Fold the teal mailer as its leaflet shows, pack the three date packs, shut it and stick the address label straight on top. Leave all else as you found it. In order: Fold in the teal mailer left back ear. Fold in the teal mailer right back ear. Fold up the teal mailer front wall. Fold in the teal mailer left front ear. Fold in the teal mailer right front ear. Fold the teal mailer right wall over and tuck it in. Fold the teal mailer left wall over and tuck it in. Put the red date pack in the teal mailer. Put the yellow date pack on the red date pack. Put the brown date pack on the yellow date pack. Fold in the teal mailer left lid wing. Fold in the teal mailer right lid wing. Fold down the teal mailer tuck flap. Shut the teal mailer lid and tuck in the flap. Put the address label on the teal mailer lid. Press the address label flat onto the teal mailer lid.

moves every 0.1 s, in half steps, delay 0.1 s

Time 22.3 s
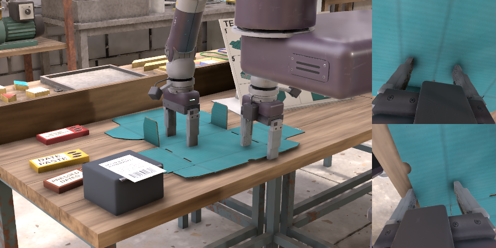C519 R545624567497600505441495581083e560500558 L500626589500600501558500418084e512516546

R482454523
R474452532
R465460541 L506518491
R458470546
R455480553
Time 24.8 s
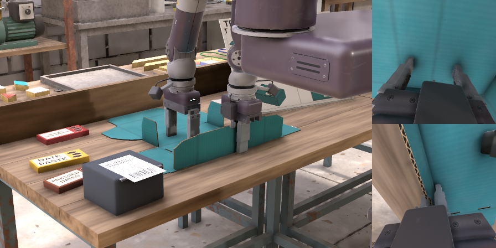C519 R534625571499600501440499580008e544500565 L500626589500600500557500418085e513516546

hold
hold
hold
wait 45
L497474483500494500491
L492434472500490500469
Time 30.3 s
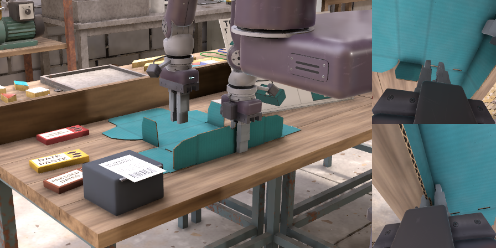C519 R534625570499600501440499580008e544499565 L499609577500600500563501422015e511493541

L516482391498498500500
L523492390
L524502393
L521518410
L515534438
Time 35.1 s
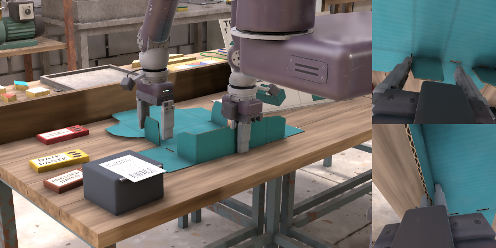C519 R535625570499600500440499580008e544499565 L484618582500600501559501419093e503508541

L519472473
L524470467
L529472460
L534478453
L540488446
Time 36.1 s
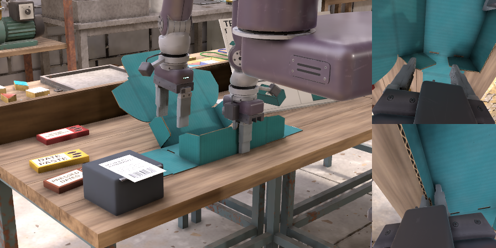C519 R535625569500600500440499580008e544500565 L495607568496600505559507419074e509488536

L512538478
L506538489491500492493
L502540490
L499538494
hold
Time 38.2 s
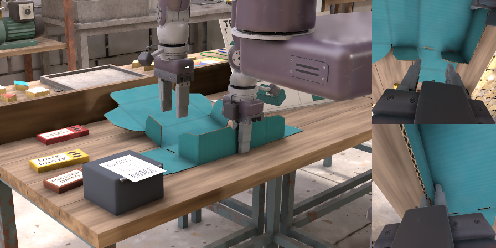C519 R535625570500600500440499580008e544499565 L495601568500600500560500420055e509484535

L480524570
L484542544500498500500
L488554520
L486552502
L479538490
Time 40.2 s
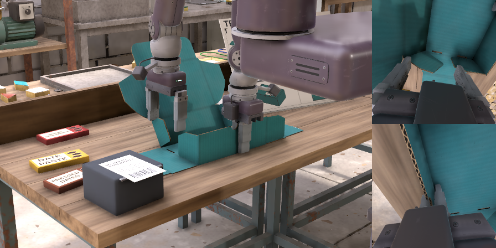C519 R535625570500600500440500580008e544499565 L492609570499600502563502422094e506491537

L526514468494500497483
L520514475
L516512478494500497489
L516518478
L511520486496500497492
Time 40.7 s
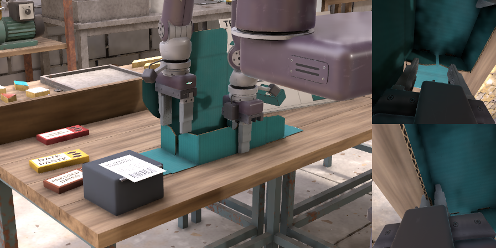C519 R535625570500600500440500580008e544499565 L497609564499600501563501422061e508489535

L511522486
L508524489
hold
hold
R502502500500502500516
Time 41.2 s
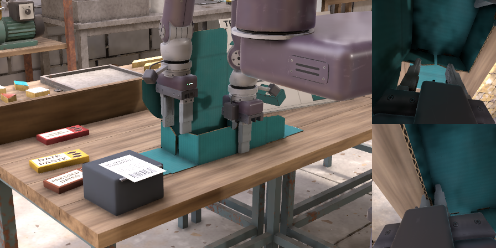C519 R535625570500600500440500580008e544499565 L497610563500600501563501422054e508489536

R502490500
R498452510
R504412511 L508522487496500497500
R514400513500502500500
R528412517500504500491
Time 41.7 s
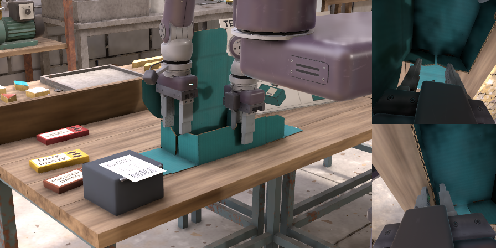C519 R536616570500600500441500581024e546491565 L497610563499600502563502422052e509489535

R554442529500510500500
R578474542500514498494
R593494550498516498500
R597500553498518498493
R593504550500520498500
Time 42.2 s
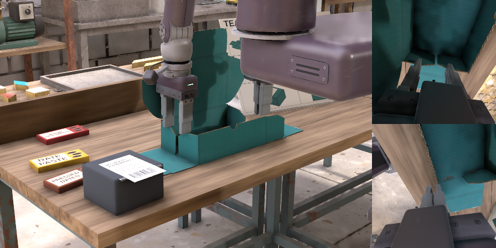C519 R551604579500600500448500585007e558478573 L497610563499600502563502422052e509489535

R581512546502522498500
R551534535502526498500
R518552523500532498500
R486544524500536500500
R464524531500538500500
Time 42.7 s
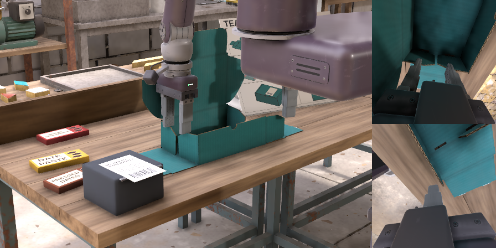C519 R566611589500600500468500595000e569484586 L497610563499600502563502422052e509489535

R446508530502538500500
R438502520502538500500
R436500507502538498500
R440498496502538498500
R445498479500538500500
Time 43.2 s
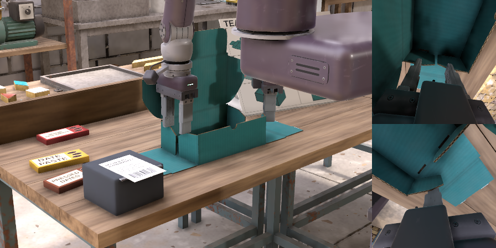C519 R553614595501600500502500600000e563489584 L497610563499600502563502422052e509489535

R451498465500538502500
R462500461500538502500
R474500459500538502500
R487498457500536500500
R493498456500532500500
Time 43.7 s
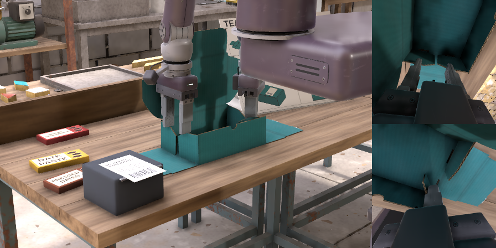C519 R542614587501600500535500594000e555490576 L497610563499600502563502423052e509489535

R499500471500520500500
R500500486
R501500496
hold
hold
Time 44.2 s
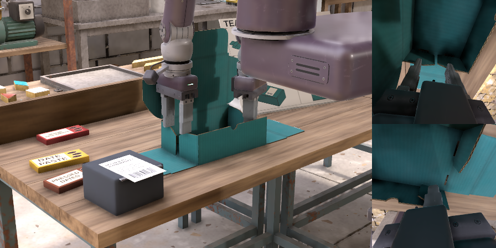C519 R541614581501600500549499587000e552489573 L497610563499600502563502422052e509489535

hold
hold
hold
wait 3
R497498504500502500500
R479490531500514500500
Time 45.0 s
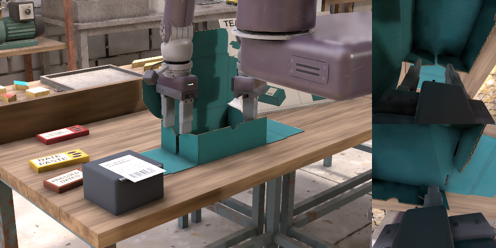C519 R541614581501600500549500587000e552489573 L497610563499600502563502422052e509489535

R462478558500526500500
R473462562500532500500
R497450552500532500500
R530458550502526500500
R556476552500520500500
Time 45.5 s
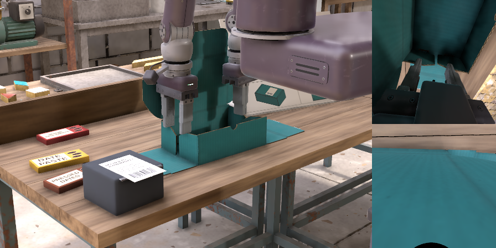C519 R537607593501600500566500575000e556486576 L497610563499600502563502422052e509489535

R575494559500514500500
R582506565500510500500
R586512567500508500500
R586514567500508498500
R582516565502506498500
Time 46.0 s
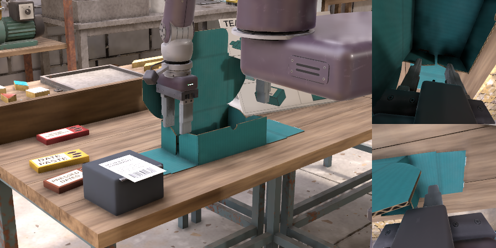C519 R555605609500600499575501566000e570484588 L497610563499600502563502422052e509489535

R575522559502506498500
R557542544503504496500
R540562529505502497500
R522572516505500497500
R513568508505500497500
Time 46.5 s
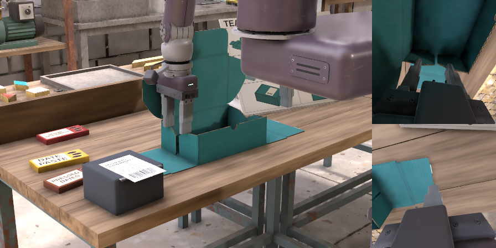C519 R572614622501600500578499562000e582493598 L497610563499600502563502422052e509489535

R506556503
R500540498
R498520498
R498508498
hold
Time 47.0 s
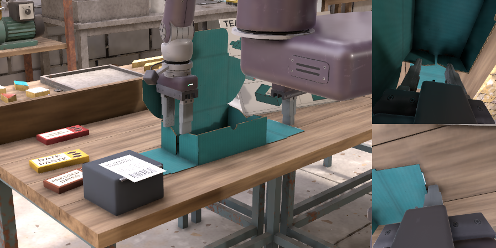C519 R573626623503600502578497562000e582504599 L497610563499600502563502422052e509489535

hold
hold
R497506493
R496504489
R494502485
R493500483500502500500
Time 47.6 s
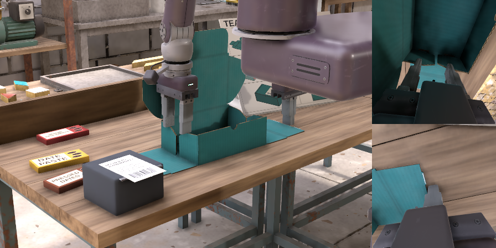C519 R573626623503600502578496562000e582504599 L497610563499600502563502422052e509489535

R494490485
R493478491
R491464490498500500500
R486456486
R475448480493500507500
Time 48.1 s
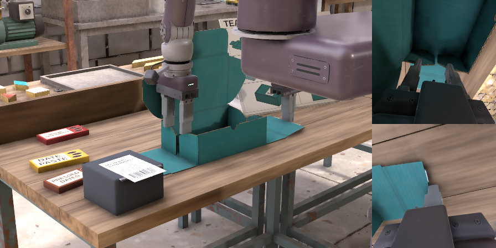C519 R573622621503600503579496561000e581500598 L497610563499600502563502423052e509489535

R466448472487500516500
R458456462482500521500
R450470457480500525500
R451498455475500528500
R455526464477500529500
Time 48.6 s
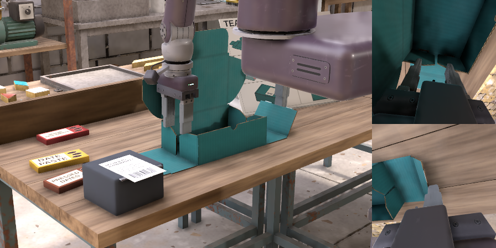C519 R565610615490599492578512561000e581489596 L497610563499600502563502423052e509489535

R475546482486500520500
R493556495497500506500
R506558501508500489500
R506554501518500479500
R496534497515500482500
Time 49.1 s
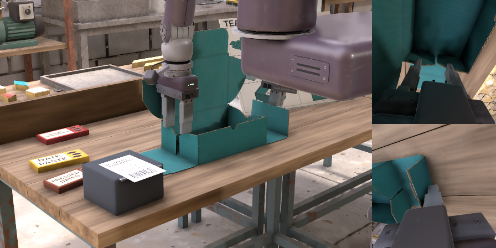C519 R560621611481597484577525559000e581501598 L497610563499600502563502423052e509489535

R489510492
R489490490495500507500
R491476490482500521500
R489464490474500532500
R484456487472500536514
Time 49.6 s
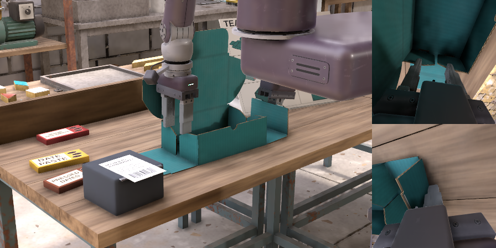C519 R559623610482597485577524559000e580503598 L497610563499600502563502423052e509489535

R477456482476500533500
R471460477481500527538
R459470467487500516500
R454480460490500509500
R467490470
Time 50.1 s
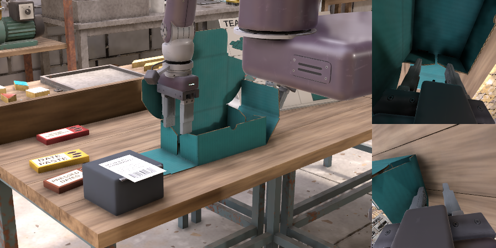C519 R554612607458585468567553553038e587500600 L498610563498600501563502423052e508489535

R484496487
hold
hold
R484476499497500504505
R470456497494500509512 L504522488496502497503
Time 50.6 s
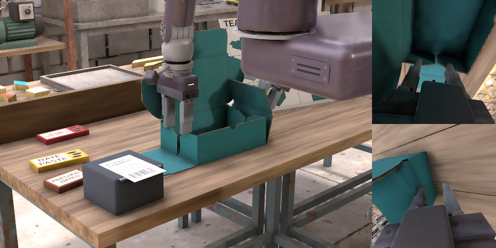C519 R549611603457584466566555551038e584499599 L498610563499600502563502423052e509489535

R462458485490500512500 L504520487495502495500
R460478473490500512500 L503520484493500495505
R459502469500500500500 L503520484491500494500
R463520469513500484489 L501520484493500495500
R472528475526500464500 L501522484495500495500
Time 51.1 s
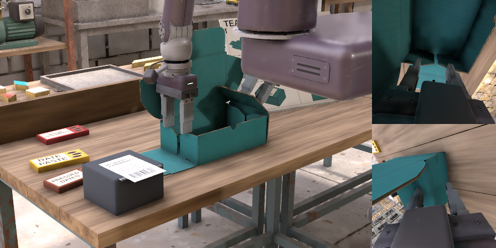C519 R541605599452579462562561549049e581496596 L498610563500600499563499423055e508489535

R483530483537500451486 L501522484
R493524491541498450500
R498520498538498454500
R499516504535502471500
R499516508536502492500
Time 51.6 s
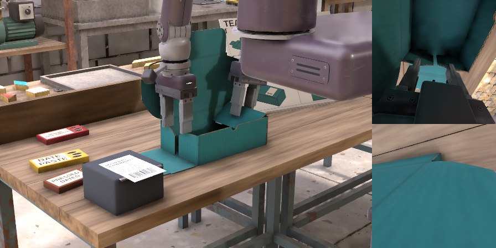C519 R537611596486598487577519561035e563491584 L497610562501600499563498422056e508489535

R502514511536502504500
R506514511534502506493
R507514509527502509500
R505514505520500512500
R506516501518500513500
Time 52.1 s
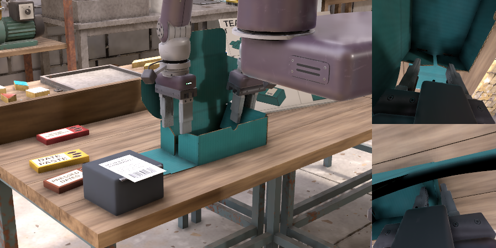C519 R537614598485598516579502562029e561493575 L497610562501600499563499422056e508489535

R508520503518500513500
R508522503522500514483
R507524505535500512500
R507526505539500507500
R508524503526500500500
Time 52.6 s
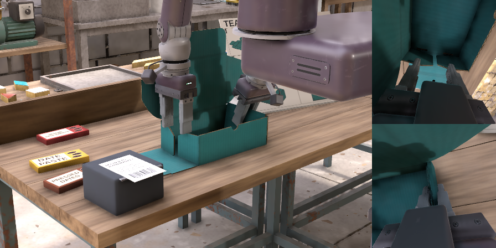C519 R537617600472589536579500562018e570501564 L497610562501600499563499422057e507489535

R506520501511500498500
hold
R504516499
R504522499
R506528499
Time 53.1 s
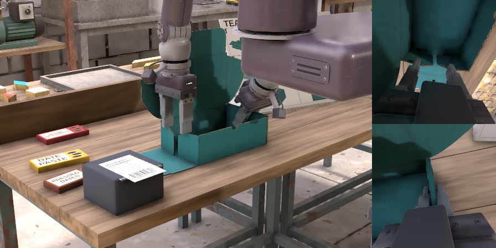C519 R537619600469583546578495562017e569505562 L497610562501600499563499422057e508489535

R506530499
R506530499501502496510
R506528499
R506528499
hold
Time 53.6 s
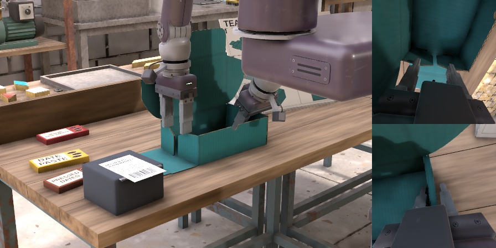C519 R538622600471584545578494562027e568507563 L497610562501600500563499422057e508489535

hold
R504522501504502501492
hold
R504520501506502501500
hold
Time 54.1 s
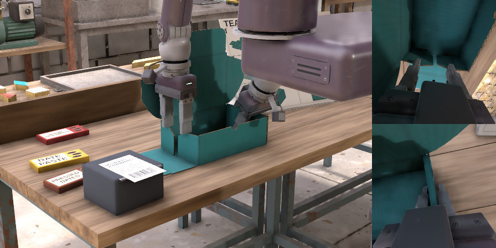C519 R538622600471585544578494562020e568507563 L497610562501600500563499422057e508489535

hold
R502508502504502503500
R502498502501502506487e513502494
R502490502
R500488502
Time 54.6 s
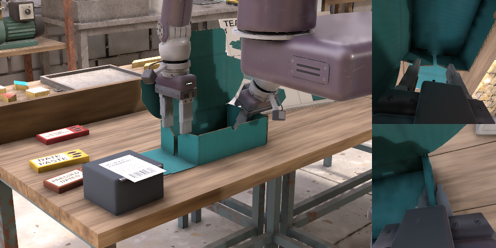C519 R538621600470585542579497562014e570506563 L497610562501600499563499422057e508489535

R500490502
hold
R502500502
R502502502506500503509
hold
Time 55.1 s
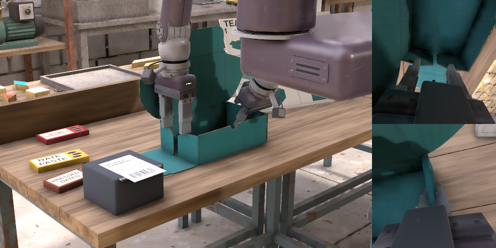C519 R537620600470585543578497562013e570505563 L497610562501600499563499423057e508489535

hold
R502502500
R502504500
R502508500
R504516501
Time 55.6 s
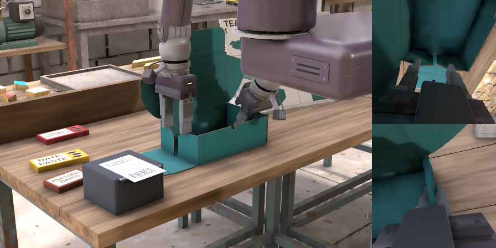C519 R537621600469584544578497562014e570506562 L497610562501600499563499423057e508489535

R504522501
R504530501
R506532503
R504530503504500501510
R504530503504500501504
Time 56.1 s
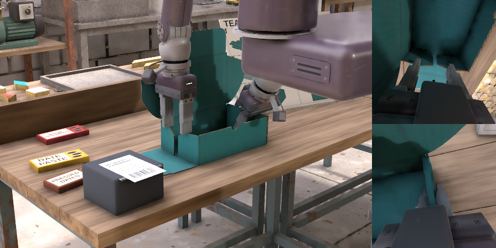C519 R538622600469585543578497562015e570507563 L497610562501600500563499422057e508489536

hold
hold
hold
hold
hold
R499510504
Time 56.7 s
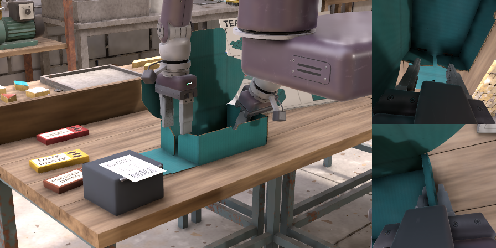C519 R538623600471586542578497562019e570507564 L497610562501600500563499422057e508489535

R498494502 L504522488492500497504
R498488502 L504520488494500497500
R498486502 L504520490496500497507
L504520490498500500500
L504520490
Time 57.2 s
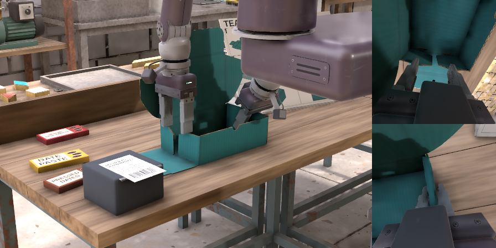C519 R538620600469585543578496562019e570506563 L497609562501600499563499422063e508489535

R500498502 L504520490498500500500
hold
hold
hold
R500500500500500500488
hold
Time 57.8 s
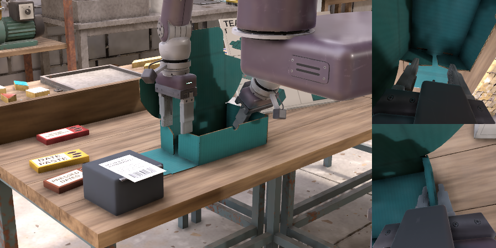C519 R538620600469584544578496562019e570505563 L497609562501600499563499422063e508489535

hold
hold
hold
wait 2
R502502500
R502502500502502498509
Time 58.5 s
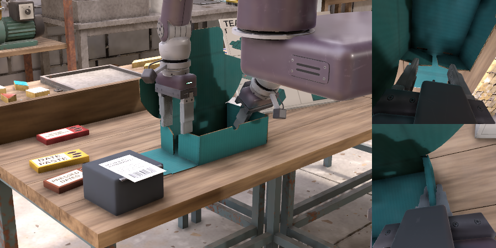C519 R537620600468584544578497562013e571505563 L497609562501600499563499422063e508489535

hold
R502502500
hold
R500506500
R500512500
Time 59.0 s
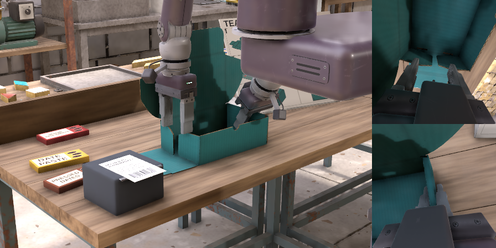C519 R538620600469584544578497562014e570506563 L497609562501600499563499422063e508489535

R502520500
R504528501
R504532501
R504528503
R504526503504500503510
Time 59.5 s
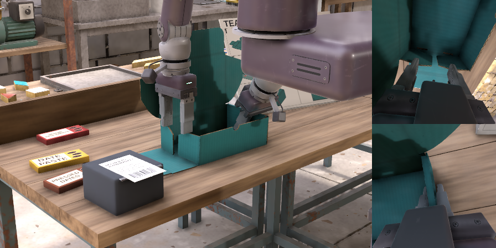C519 R538622600470585543579497562015e570507563 L497609562501600500563499422063e508489535

R502526502504500503504
R502526502
hold
hold
hold
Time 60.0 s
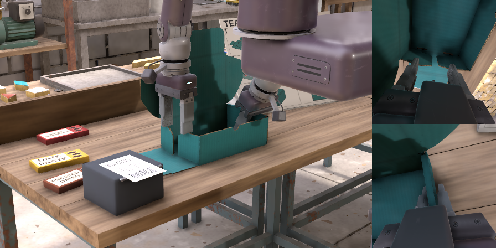C519 R538623600470586542579497562019e570507564 L497609562501600500563499422063e508489535

hold
R501524504507500505490 L502496490498498500500
L496474485498490500487
R501516504 L478470484500468500500
R501510504 L462480473500446500470
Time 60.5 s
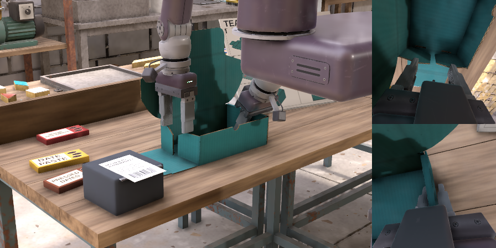C519 R538623600471586541579497562019e570507564 L497607560501600499565499424064e508487534

R499510504508500503500 L449494465500430502500
R500510502 L446500458500422502484
L445504456500418502500
L445504456500418502489
L446506457498420502500
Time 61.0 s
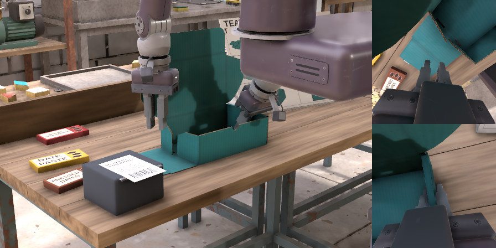C519 R538622600470586542579497561014e570507563 L484605551501600500597499475018e499484528

L448510459498424502495
L453526464499436504500
L461542469499448504500
L466556472497454504500
L470560475497460504500
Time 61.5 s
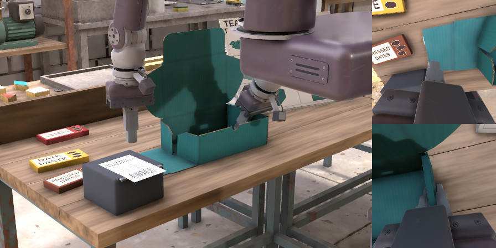C519 R538622600470586542579497561014e570507563 L471610541500600500593500537000e489488522

L473560477497464506500
L477556480499470506500
L488546490499482504500
L498536498
L502520502
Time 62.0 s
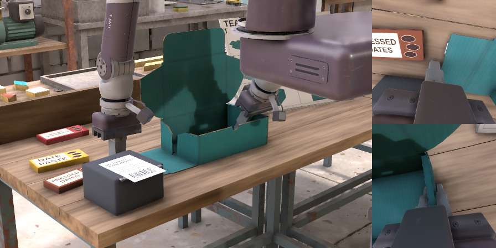C519 R538622600470586542579497561014e570507563 L465625536498600498578503562000e483502521

L502508500
hold
hold
L507506505
L511504510
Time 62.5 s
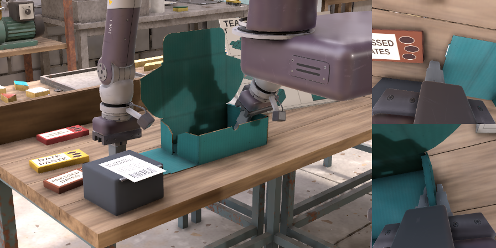C519 R538622600470586542579497561014e570507564 L465627536497600498578503563000e483504521

L514502513
L514500514
L512490512
L509478508
L511464506
